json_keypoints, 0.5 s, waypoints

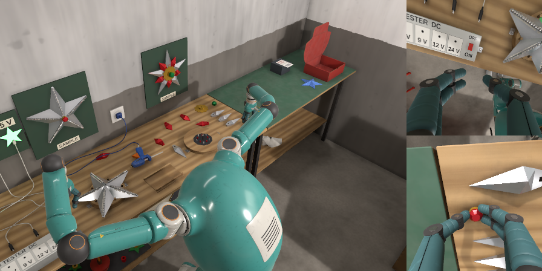R 250 -773 19, 0 -1 -100, 23 97 -1, 15, tips 0 -16 145, 12 15 146, -12 19 147. L 459 374 209, 0 0 -100, 0 -100 0, 30, tips 0 24 146, 12 -23 147, -12 -23 147. Base. Camera -394 791 1223, 41 -66 -62, -84 -54 2
{"right": {"points": [250.8, -771.8, 138.7, 246.3, -789.7, 18.8, 254.3, -755.4, 18.6], "thumb": [0.0, -15.6, 144.7], "index": [11.5, 14.6, 145.8], "middle": [-11.5, 18.7, 146.5]}, "left": {"points": [459.1, 374.7, 328.5, 458.6, 349.3, 208.6, 458.7, 399.0, 208.4], "thumb": [0.0, 24.0, 145.8], "index": [11.5, -22.8, 146.7], "middle": [-11.5, -22.9, 146.6]}, "base": [0.0, 0.0, 0.000]}

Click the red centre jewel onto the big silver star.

{"right": {"points": [254.5, -762.4, 204.4, 251.7, -772.9, 84.4, 256.3, -753.4, 84.3], "thumb": [0.0, 10.4, 131.0], "index": [11.5, -4.1, 137.8], "middle": [-11.5, -4.3, 137.0]}, "left": {"points": [459.2, 374.5, 328.2, 458.7, 349.1, 208.3, 458.8, 398.9, 208.1], "thumb": [0.0, 24.1, 145.8], "index": [11.5, -22.6, 146.6], "middle": [-11.5, -23.0, 146.5]}}
